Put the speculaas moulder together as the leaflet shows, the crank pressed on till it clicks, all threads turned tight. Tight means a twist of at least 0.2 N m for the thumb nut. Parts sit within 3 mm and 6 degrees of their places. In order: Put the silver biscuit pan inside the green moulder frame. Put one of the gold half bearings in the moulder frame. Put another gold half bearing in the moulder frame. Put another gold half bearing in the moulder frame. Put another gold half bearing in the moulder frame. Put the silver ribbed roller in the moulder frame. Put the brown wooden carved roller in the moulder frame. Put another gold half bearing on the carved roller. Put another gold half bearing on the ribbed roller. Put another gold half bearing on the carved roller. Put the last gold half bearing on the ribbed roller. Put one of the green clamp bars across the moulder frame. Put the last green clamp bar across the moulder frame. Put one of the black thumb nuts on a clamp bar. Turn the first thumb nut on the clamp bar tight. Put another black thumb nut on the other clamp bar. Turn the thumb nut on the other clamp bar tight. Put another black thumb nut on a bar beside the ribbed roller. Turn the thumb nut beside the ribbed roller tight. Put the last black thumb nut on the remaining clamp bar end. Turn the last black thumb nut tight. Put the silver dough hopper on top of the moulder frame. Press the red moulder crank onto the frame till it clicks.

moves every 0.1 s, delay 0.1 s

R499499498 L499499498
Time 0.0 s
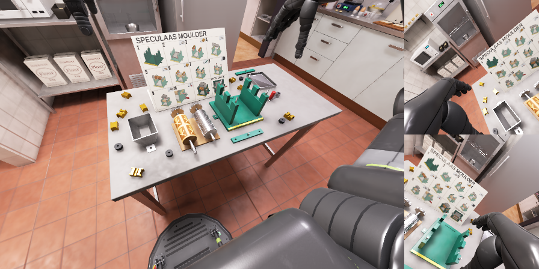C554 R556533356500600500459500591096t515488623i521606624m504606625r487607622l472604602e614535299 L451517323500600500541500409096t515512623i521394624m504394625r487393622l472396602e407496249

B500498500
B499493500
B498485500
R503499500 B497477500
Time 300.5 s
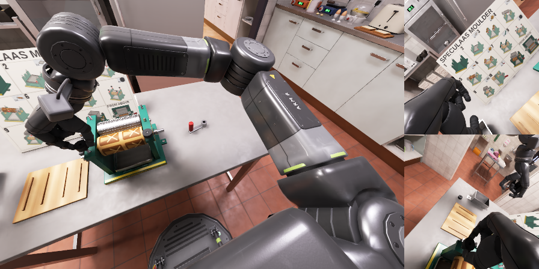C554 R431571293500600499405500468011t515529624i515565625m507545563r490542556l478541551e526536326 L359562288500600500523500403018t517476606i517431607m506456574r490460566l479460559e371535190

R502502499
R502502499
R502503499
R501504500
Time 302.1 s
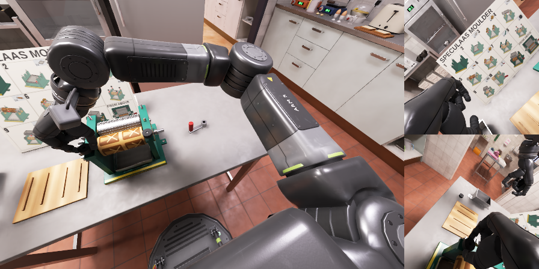C554 R430575292500600499405500468011t515529625i515565625m507545563r490542556l478541551e526539326 L358562288500600500523500403018t517476606i517431607m506456574r490460566l479460559e371535190

R501499499501535499500
R501499499500544500500
R501499499500545501500
R501499499500546501500
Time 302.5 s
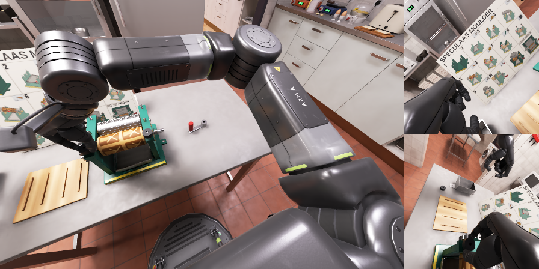C554 R430575293501600499401501513011t514529625i515565625m507545563r490542556l478541551e526531325 L358562288500600500523500403018t517476606i517431607m506456574r490460566l479460559e371535190

R501499499500543500500
R501499499500528500500e482484487
R501499499501512500500
hold
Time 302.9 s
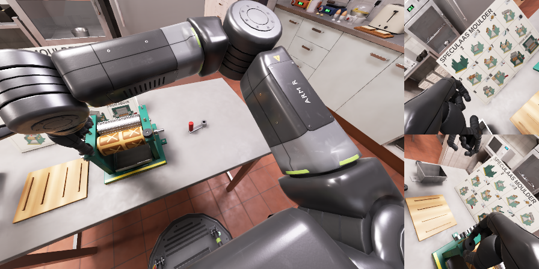C554 R431575292500600499418500557011t514529625i515565625m507545563r490542556l478541551e520523320 L358562288500600500523500403018t517476606i517431607m506456574r490460566l479460559e371535190

R501499500
hold
Rt502508498i501493498
Rt499500500i500501500
Rt500499500
Rt500499500i500502500
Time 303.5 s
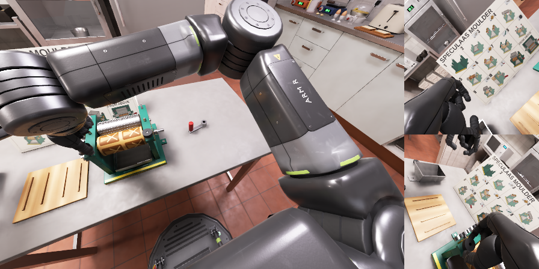C554 R430575292500600500418500558013t513527625i515566625m507545563r490542556l478541551e519522319 L359562288500600500523500403018t517476606i517431607m506456574r490460566l479460559e371535190

Rt500499500i500502500
Rt500498500i500503500
Rt501495500i500504500m500499504r500500503l500499502
Rm500498507r500499503l501498505
Rt501498500i500501500m500498507r500498507
Rm500500506r500499505
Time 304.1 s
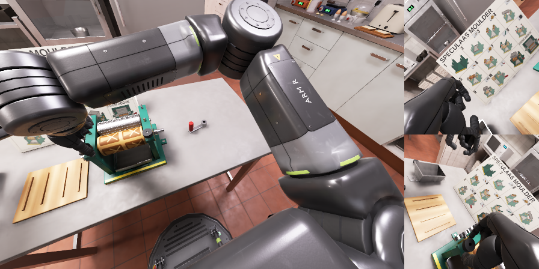C554 R430575292500600500418500558020t514523625i515571625m507543567r490542558l478540553e519522319 L359562288500600500523500403018t517476606i517431607m506456574r490460566l479460559e371535190

Rm500501505r500500504l500500502
Rr500500502l500500502
Rr500500502
Rr500500502l500500502
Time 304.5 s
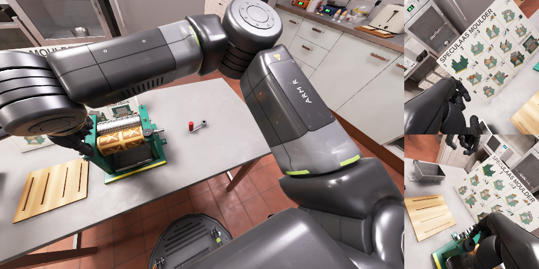C554 R430575292500600500418500558020t514523625i515571625m507543574r490540564l478539558e519522319 L359562288500600500523500403018t517476606i517431607m506456574r490460566l479460559e371535190

R501499495500498500500
R500499487500493500500
R506499491500489499500
R517499508500488500500
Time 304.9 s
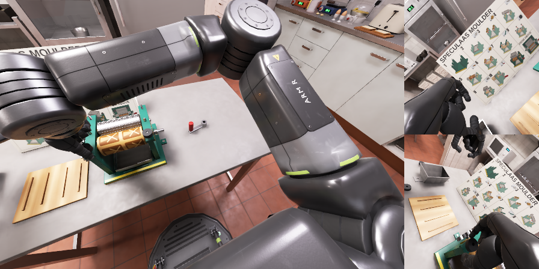C554 R430575290500600500415501553020t514523625i515571625m507543574r490540566l478539559e519522319 L359562288500600500523500403018t517476606i517431607m506456574r490460566l479460559e371535190

R514499522500488500500
R495499524500488500500
R479499507500488500500
R476499483500488500500
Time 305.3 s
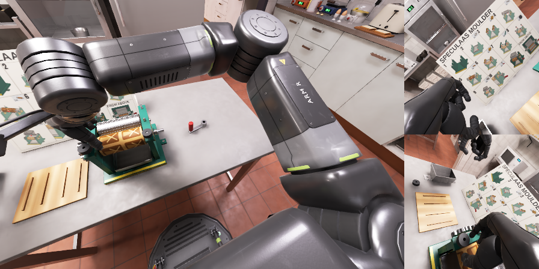C554 R431575297501600500407501538020t514523625i515571626m507544574r490540566l478539559e525526323 L359562288500600500523500403018t517476606i517431607m506456574r490460566l479460559e370535190

R492499472500487500500e488499495
R515498476500487501500t506505500
R526499496500488501500t507509499
R524499520500488501500t502503499
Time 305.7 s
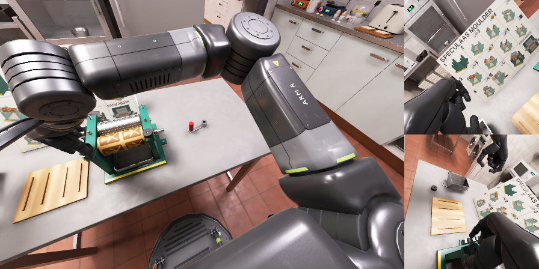C554 R431575289501600501402501521021t514522625i515571626m507544574r490540566l478539559e523526323 L358562288500600500523500403018t517476606i517431607m506456574r490460566l479460559e371535190

R506500528500488500500t500500499
R485500521500489499500t499499500
R476499498499488500500i500495499
R482499475500488500500i500499500
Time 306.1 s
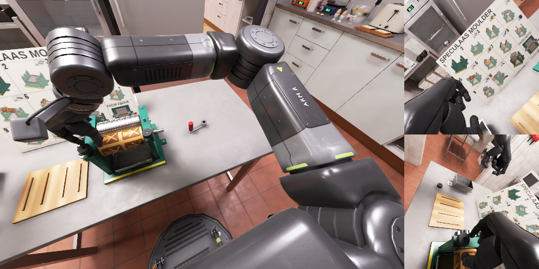C554 R429575296501600500400501504020t515523624i515571626m507544574r490540566l478539559e528531325 L358562288500600500523500403018t517476606i517431607m506456574r490460566l479460559e370535189

R502499472501488501500
R522499482500488501500e513502505
R526499504500488501500t506509500
R516499525500488500500t502503500
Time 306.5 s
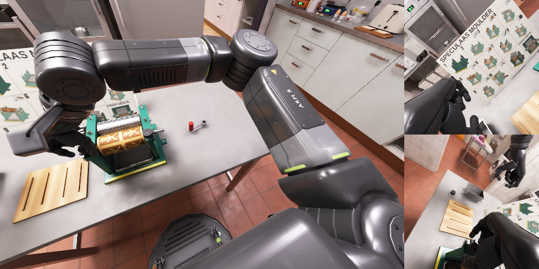C554 R432575289501600501401501487021t514522624i515571626m507544574r490540566l478539559e525533325 L359562288500600500523500403018t517476606i517431607m506456574r490460566l479460559e371535190

R496499527499488500500t501500500
R479500515500489499500t499499500
R479500491500488499500i500495499
R492499471500488500500i500499500
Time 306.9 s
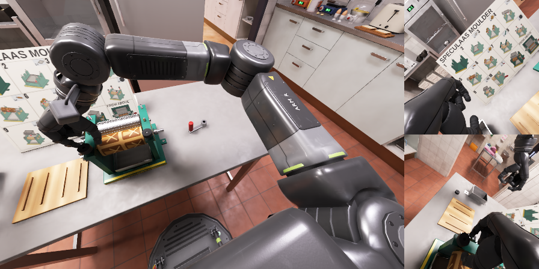C554 R428575296501600500404501471020t515523624i515571626m507544574r490540566l478539559e526538326 L358562288500600500523500403018t517476606i517431607m506456574r490460566l479460559e371535189

R511498473500490501500
R526498488e518499506
R524499511t506508500
R509499528t502503500
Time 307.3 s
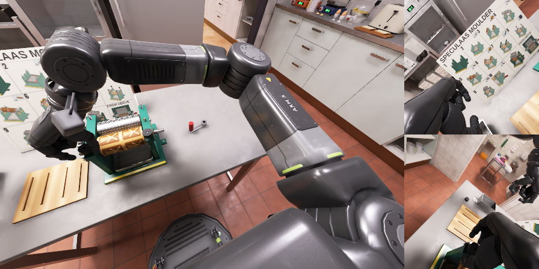C554 R433575289500600501408500460021t514522625i515571626m507544574r490540566l478539559e525539326 L359562288500600500523500403018t517476606i517431607m506456574r490460566l479460559e371535190

R490500525t500501500
R476501511t499499500i499493499
R479500488i500494499
R494499471i500499500
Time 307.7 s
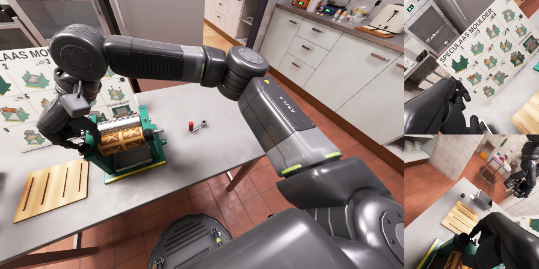C554 R428576296501600500408500460019t515523625i515571626m507544574r490540566l478539559e525540326 L358562288500600500523500403018t517476606i517431607m506456574r490460566l479460559e371535189

R513498474
R527498488t506505500e519495506
R524498510t507509499
R509499528t502503500
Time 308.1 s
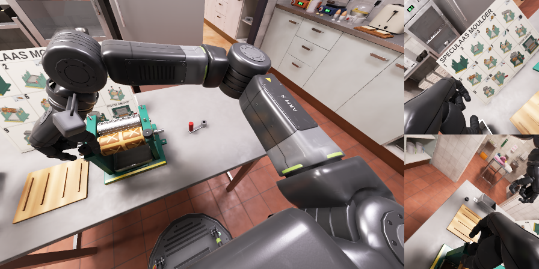C554 R433576289500600501408501460021t514522625i515571626m507544574r490540566l478539559e525539326 L359562288500600500523500403018t517476606i517431607m506456574r490460566l479460559e371535190

R490500525
R476500512t499499500i499494499
R479500488i500494499
R494499470i500499500
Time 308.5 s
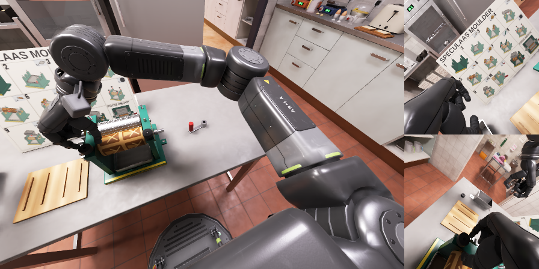C554 R428576296501600500408500460019t515523625i515571626m507544574r490540566l478539559e525540326 L358563288500600500523500403018t517476606i517431607m506456574r490460566l479460559e371535189

R513498474
R527498489t506505500e518496506
R524498510t507509500e521498507
R509499528t502503500
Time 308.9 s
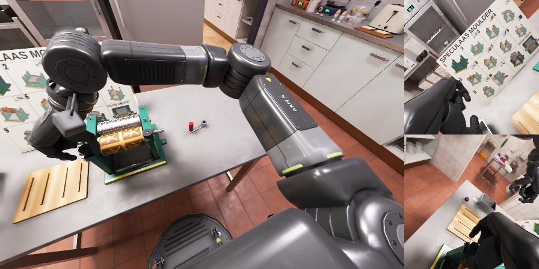C554 R433576289500600501408501460021t514522624i515571626m507544574r490540566l478539559e525539326 L359562288500600500523500403018t517476606i517431607m506456574r490460566l479460559e371535190

R490500526t500501500
R476501511t499499500
R479500487i500494499
R494498470i500498499
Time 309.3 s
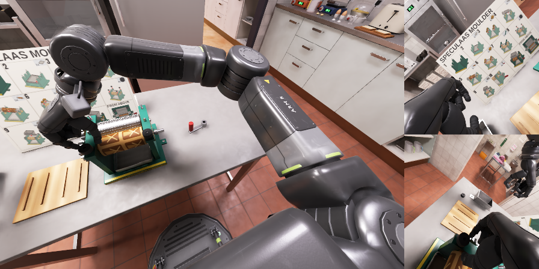C554 R428576296501600500408500460019t515524625i515571626m507544574r490540566l478539559e525540326 L358562288500600500523500403018t517476606i517431607m506456574r490460566l479460559e371535189

R513498474
R527498489t506505500i500501500e519496506
R524499510t507509499
R509499528t502503499
